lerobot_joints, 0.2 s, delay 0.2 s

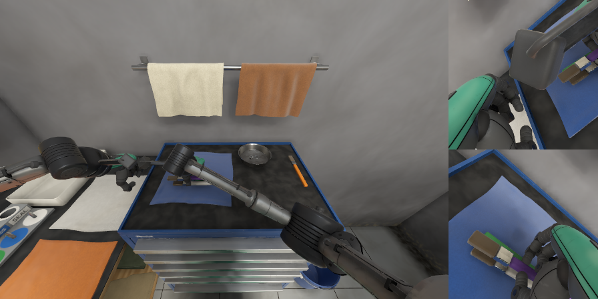R joints 50 -3 -62 87 8 -94 62, 478 125 144, 1 0 -100, 100 1 1, 3, tips 18 33 106, 18 58 108, 6 44 65, -10 42 57, -22 42 52. L joints 27 84 -31 132 54 -63 51, 420 285 201, 1 0 -100, -100 1 -1, 11, tips 17 -28 107, 18 -66 108, 6 -44 74, -10 -40 66, -22 -39 59. Torso joints 360. Base. Head 0 36. Camera 100 1 579, 79 0 -61, 0 -100 0
{"right_j1.pos": 49.9, "right_j2.pos": -2.6, "right_j3.pos": -62.3, "right_j4.pos": 86.7, "right_j5.pos": 8.3, "right_j6.pos": -93.6, "right_j7.pos": 62.3, "right_grip.pos": 3, "right_thumb_x.pos": 17.6, "right_thumb_y.pos": 33.3, "right_thumb_z.pos": 106.3, "right_index_x.pos": 18.3, "right_index_y.pos": 58.2, "right_index_z.pos": 107.8, "right_middle_x.pos": 6.3, "right_middle_y.pos": 44.3, "right_middle_z.pos": 64.6, "right_ring_x.pos": -10.4, "right_ring_y.pos": 41.8, "right_ring_z.pos": 57.3, "right_little_x.pos": -21.6, "right_little_y.pos": 41.6, "right_little_z.pos": 52.1, "left_j1.pos": 27.0, "left_j2.pos": 84.5, "left_j3.pos": -31.0, "left_j4.pos": 132.1, "left_j5.pos": 54.1, "left_j6.pos": -63.3, "left_j7.pos": 51.3, "left_grip.pos": 12, "left_thumb_x.pos": 17.4, "left_thumb_y.pos": -28.2, "left_thumb_z.pos": 106.7, "left_index_x.pos": 17.8, "left_index_y.pos": -65.6, "left_index_z.pos": 108.2, "left_middle_x.pos": 6.3, "left_middle_y.pos": -43.6, "left_middle_z.pos": 74.0, "left_ring_x.pos": -9.9, "left_ring_y.pos": -40.0, "left_ring_z.pos": 65.9, "left_little_x.pos": -21.7, "left_little_y.pos": -39.3, "left_little_z.pos": 59.3, "t1.pos": 359.7, "forward.pos": 0.0, "left.pos": 0.0, "turn_left.pos": 0.0, "pan.pos": -0.1, "tilt.pos": 36.1}

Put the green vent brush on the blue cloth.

{"right_j1.pos": 49.6, "right_j2.pos": -2.2, "right_j3.pos": -62.3, "right_j4.pos": 86.9, "right_j5.pos": 8.3, "right_j6.pos": -93.2, "right_j7.pos": 62.2, "right_grip.pos": 0, "right_thumb_x.pos": 17.5, "right_thumb_y.pos": 35.4, "right_thumb_z.pos": 104.8, "right_index_x.pos": 19.2, "right_index_y.pos": 53.3, "right_index_z.pos": 105.0, "right_middle_x.pos": 6.3, "right_middle_y.pos": 44.5, "right_middle_z.pos": 65.3, "right_ring_x.pos": -10.7, "right_ring_y.pos": 42.1, "right_ring_z.pos": 57.0, "right_little_x.pos": -21.1, "right_little_y.pos": 41.5, "right_little_z.pos": 52.0, "left_j1.pos": 27.1, "left_j2.pos": 84.2, "left_j3.pos": -31.1, "left_j4.pos": 132.0, "left_j5.pos": 54.1, "left_j6.pos": -63.6, "left_j7.pos": 51.2, "left_grip.pos": 12, "left_thumb_x.pos": 17.6, "left_thumb_y.pos": -27.8, "left_thumb_z.pos": 107.2, "left_index_x.pos": 17.9, "left_index_y.pos": -66.3, "left_index_z.pos": 108.3, "left_middle_x.pos": 6.3, "left_middle_y.pos": -43.7, "left_middle_z.pos": 74.1, "left_ring_x.pos": -9.9, "left_ring_y.pos": -40.1, "left_ring_z.pos": 65.7, "left_little_x.pos": -21.4, "left_little_y.pos": -39.2, "left_little_z.pos": 58.9, "t1.pos": 359.6, "forward.pos": 0.2, "left.pos": 0.0, "turn_left.pos": 0.0, "pan.pos": -0.2, "tilt.pos": 36.0}
